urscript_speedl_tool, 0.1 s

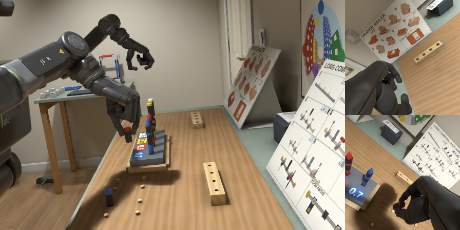R -130 225 800, 0 100 0, 100 0 0, 3, tips 15 34 125, 16 60 126, 7 44 65, -10 41 58, -21 40 52. L -142 157 1413, 0 100 0, -100 0 0, 15, tips 17 -26 107, 17 -68 108, 6 -43 74, -9 -40 66, -21 -39 59. Base. Camera 371, -2 24 97, 100 10 0

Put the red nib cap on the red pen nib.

speedl(in_tool([0.231, 0.059, -0.087, 0.00, 0.00, 0.00]), a=5) # right
rq_move(255) # right
set_thumb([0.000, 0.000, 0.000]) # right
set_index([0.000, 0.000, 0.000]) # right
set_middle([0.000, 0.000, 0.000]) # right
set_ring([0.000, 0.000, 0.000]) # right
set_little([0.000, 0.000, 0.000]) # right
speedl(in_tool([0.000, 0.000, 0.000, 0.00, 0.00, 0.00]), a=5) # left
rq_move(216) # left
set_thumb([0.000, 0.000, 0.000]) # left
set_index([0.000, 0.000, 0.000]) # left
set_middle([0.000, 0.000, 0.000]) # left
set_ring([0.000, 0.000, 0.000]) # left
set_little([0.000, 0.000, 0.000]) # left
set_base([0.000, 0.000, 0.00])
